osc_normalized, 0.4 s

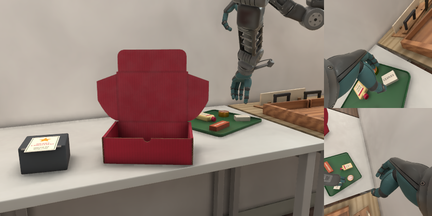R 359 -61 1211, -24 -9 -97, 91 33 -26, 40, tips 15 19 124, 21 74 125, 4 75 125, -12 75 122. L 243 70 902, 1 0 -100, -70 71 0, 64, tips 15 -7 124, 21 -86 125, 3 -87 126, -12 -87 122. Base. Camera -302 1226 1145, 64 -73 -22, -76 -66 -1

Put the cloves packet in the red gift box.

[0.000, 0.000, 0.000, 0.000, 0.000, 0.000, 0.16, 0.000, 0.000, 0.000, 0.000, 0.000, 0.000, 0.000, 0.000, 0.000, 0.000, 0.000, 0.000, 0.019, -0.047, -0.155, 0.004, -0.004, -0.037, -0.34, 0.000, 0.000, 0.000, 0.000, 0.000, 0.000, 0.000, 0.000, 0.000, 0.000, 0.000, 0.000, 0.000, 0.000, 0.000]
